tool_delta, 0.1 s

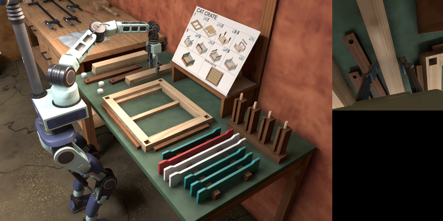R -76 943 1798, 1 100 0, 55 0 -83, 63. Base. Camera 1001, 0 58 81, 100 0 0

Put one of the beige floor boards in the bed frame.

R499501497500500499490 B500500500
